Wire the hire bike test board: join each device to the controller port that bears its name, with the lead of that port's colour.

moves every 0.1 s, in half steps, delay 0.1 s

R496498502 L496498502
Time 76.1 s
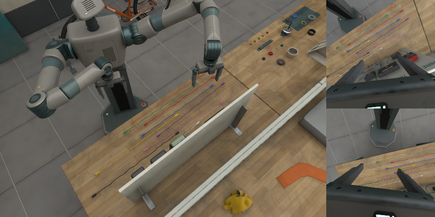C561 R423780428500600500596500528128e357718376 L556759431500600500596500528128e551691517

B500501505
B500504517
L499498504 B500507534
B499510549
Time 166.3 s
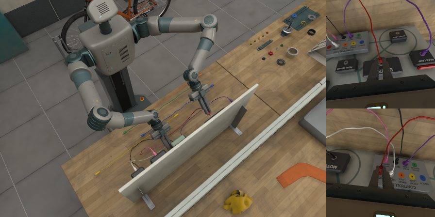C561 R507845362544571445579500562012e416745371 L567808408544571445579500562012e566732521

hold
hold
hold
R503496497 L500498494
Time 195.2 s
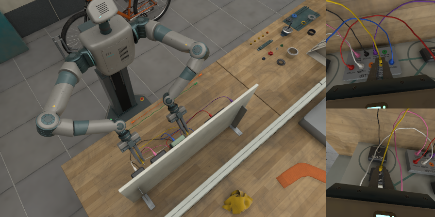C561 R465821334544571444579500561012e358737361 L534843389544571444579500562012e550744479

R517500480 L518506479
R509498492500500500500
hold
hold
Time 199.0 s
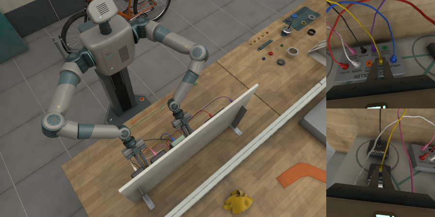C561 R472821326544570444578500562017e365738360 L540845380543571444580500560026e549747477

hold
R496492507 L496492507
R486480520 L483478523502500501500
R469460539499502502500 L468458544502498501500
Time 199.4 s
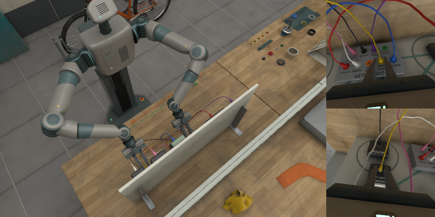C561 R472821326544570444578500562026e364738360 L540844381543571444580500560026e549747477

R451442561500508500500 L448444571500494500500
R437434578500516500500 L434440593500486500500
R430440592500526500500e485466508 L424444608500480500500e496466499
R430456598500534500500e513468506 L427456619500472500500
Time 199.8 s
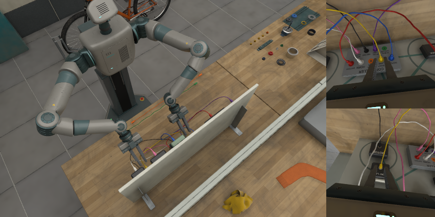C561 R465814334542570443581500559026e359734361 L533837389544571445578500563026e551742480

R440482604500542503500e551482499 L440468630501466498500
R455506606500544503500e589498497 L462482641501460498500
R469526608500546503500e619516496 L492498648501456498500
R479540608499548502500e640530498 L518512652500452500500
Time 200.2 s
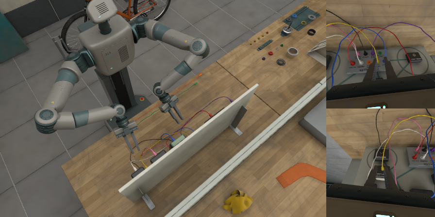C561 R456809347532571437589500545026e363730362 L524832406551571452569500573026e549739479

R486548609499548502500e655544506 L538522653500450500500
R491554610500548500500e659554514 L548526654501448498500
R492554609500546500500e663538528 L552528652501448498500
R491556610500546500500e673514547 L553530650501446498500
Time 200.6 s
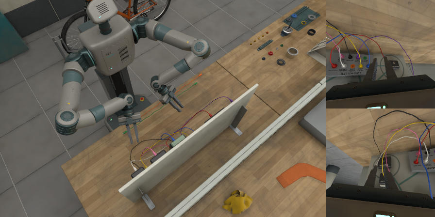C561 R453816366512571430598500518026e385736362 L527834432562571468545500589026e553744483

R489556609499546502500e677492561 L553530650501448498500
R489554609499548502500e671494574 L553530650501448498500
R489554609499548502500e655500577 L551530651501448498500
R488554610500548500500e643508585 L549530649501448498500
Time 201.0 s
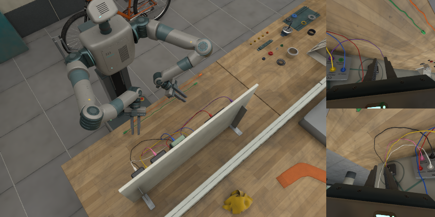C561 R452825381497571429600500496026e413737370 L535838452568571485522500598026e558751493

R488554610500548500500e624522579 L548530648501448498500
R488554610501546498500e607534575 L548528648501448498500
R488556610501546498500e595536573 L546530647500448500500
R488556610501546498500e584548571 L546528647501448498500
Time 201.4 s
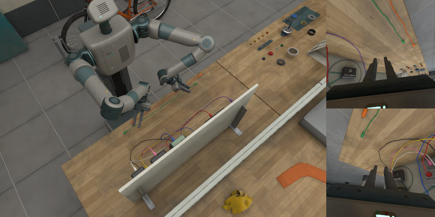C561 R450835400476570433594500467026e434740383 L544844479570571507490500600026e564758507

R489556612500546500500 L545528648501450498500
R489556612500548500500 L543528647501450498500
R489556612500546500500 L543528647500450500500
R486562609501546498500 L543534644500450500500
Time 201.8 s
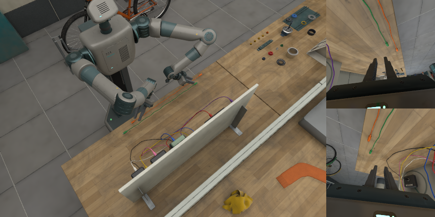C561 R449844418460570441583500444026e447748394 L552849502565571526463500593026e568761527

R480574601501544498500 L544544637500454500500
R474584580501538498500 L545556620501462498500
R468588544501526498500e492594509 L545566593501474498500
R467582511e480582493 L538568566e491526558
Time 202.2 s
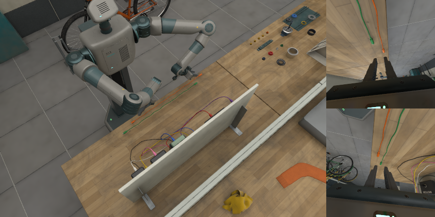C561 R447855434447570452567500426026e452763401 L560856524556571542441499580026e569762549

R470564493 L529558540e492528540
R475544489 L517542523e494524526
R485526493500500500500 L510526513
R490514497 L505514507
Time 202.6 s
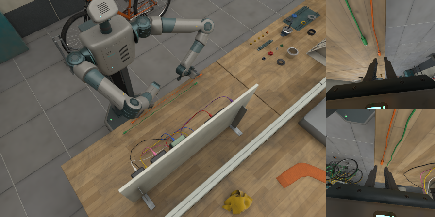C561 R442866435445571456562500422026e449773400 L565866533554570546436499577026e567767556

hold
hold
hold
hold
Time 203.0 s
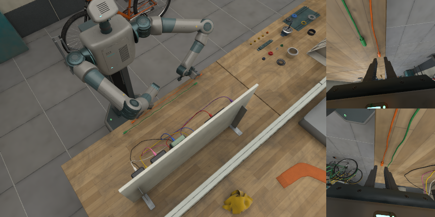C561 R441868434444570456562500422026e449775400 L566868534554571546436499577026e567768557

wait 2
R496498499 L496496499
L494496498
hold
R496500499
hold
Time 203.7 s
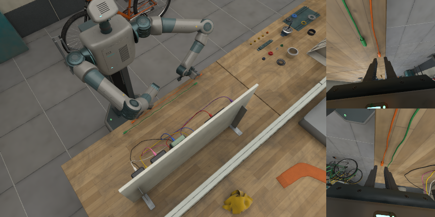C561 R441868434444570456562500422026e448775399 L566868533554571546436499577026e567768557

hold
hold
R491512492 L506512505
R483526483501498498500 L517526511498502499500
R477538475 L525540516498504499500e494518519
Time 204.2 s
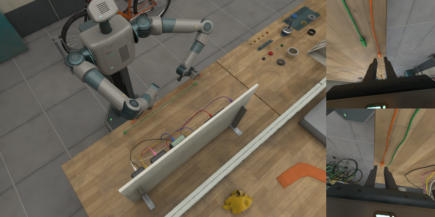C561 R441869433445570456563500422026e448775399 L566869533554571546436499577026e567768557

R474542472 L529544519e491526526
R477538478500498500500 L524538518500504500500
R480530480500498500500 L520532517
R485520487 L512520510
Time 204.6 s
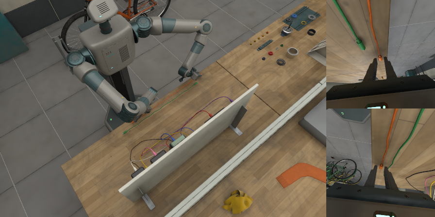C561 R437876429445571455563500423026e445778397 L571876536555571545437500578026e566771560

R489514491 L508512506
R493508496 L502506504
hold
hold
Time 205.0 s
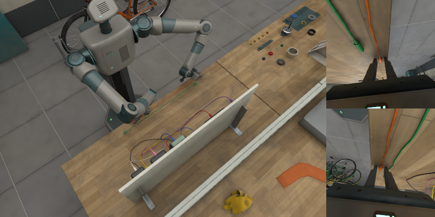C561 R436878428445571455564500423026e444780396 L572878537555571544438500578026e566772561

R497500500
hold
hold
R497500500500500500474 L499500502500500500474
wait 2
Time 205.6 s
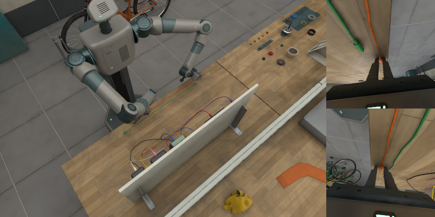C561 R436878428445571455564500423023e444780396 L573878537555571544438500578014e566772561

hold
R499486502 L497486500
R503464503500498500500 L495464496500502500500
R514440499500488500500 L499444483500508500500
R529428496500474500500 L503434463500520500500
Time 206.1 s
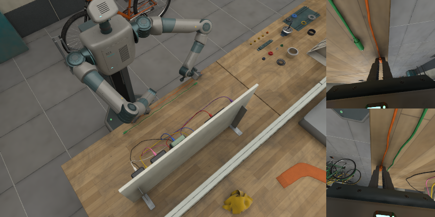C561 R436875428446571455564500423012e444779396 L572876537555571544438500579012e566772562

R542426491500462500500 L509436450498528499500
R547434488500456500500 L514444441500534497500
R542448488498458499500 L517448433501538498500
R531464492498468499500 L518450426500544500500
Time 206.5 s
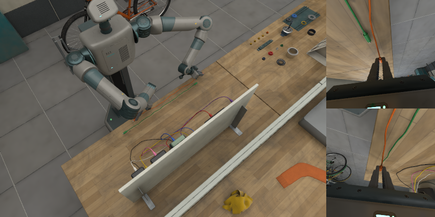C561 R443865427456571445578500437012e448770398 L574866529561571535450500587012e566767564

R524472494498476499500 L519450422500546500500e499482510
R524474494500476500500 L519452422498546499500e497486519
R533468492500470500500 L518454423498544499500e498484514
R546460486500462500500 L515456426498542499500
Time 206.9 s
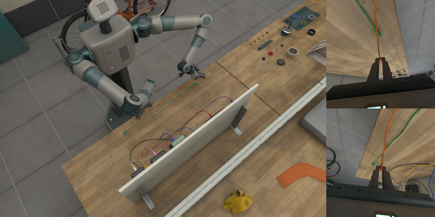C561 R447860425465571439587500450012e451764400 L578859517568571519473500596012e566764565

R557454483500456500500 L511456423498542499500
R565452476500452500500 L506456421500544500500
R573452470500450500500 L503456413500546500500e498488509
R581452464498450499500 L498454407500546500500e498494509
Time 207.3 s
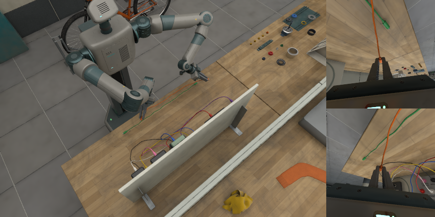C561 R457853422480571432596500472012e453756402 L580852505570571503496500600012e566761567

R590452459498450499500 L496454400498548499500e500490500
R597452454498450499500 L491454396498550499500e502484494
R600452451500450500500 L490454392498550499500
R601452449500450500500e471444473 L487452392498550499500
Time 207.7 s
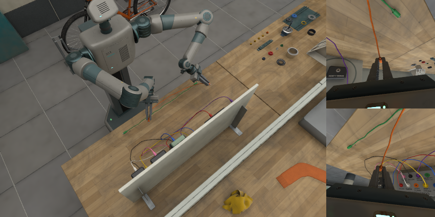C561 R471846416499571429600500499012e453745402 L579846489569571484522500597012e566759567

R602452450498450499500e461456459 L486452393498550499500
R601452452498450499500 L486452393498550499500
R601452452498450499500 L484454392500550500500
R601452452498450499500 L486454393500550500500
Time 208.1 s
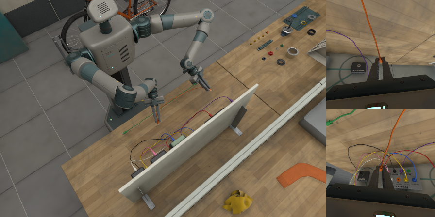C561 R488839408518571432597500526012e448736397 L578839472562571466548500588012e567755565

R604456449500450500500 L487458392500550500500
R603464446501450498500 L489464386498550499500
R603482438501456498500e465478473 L499488387498544499500e508500460
R595510431500466497500e475510474 L514520391498536499500e509516442
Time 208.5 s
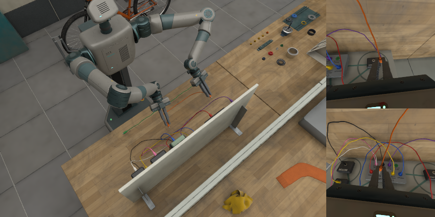C561 R505833400536571439586501551012e442728392 L576833454551571451570500572012e568751561

R582532428500478497500e479554466 L529556401500524500500
R565548432e484578466 L543584413
R554552433 L550590422
R550552432500498500500 L550584429
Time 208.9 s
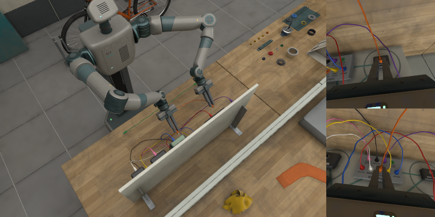C561 R518837389543571444579500561012e438732388 L581842438544571445579500562012e569754551

R545544438e499560492 L546564439
R538530449e496562489 L539540451
R525516464e492552488 L527520465
R514504475 L517506477
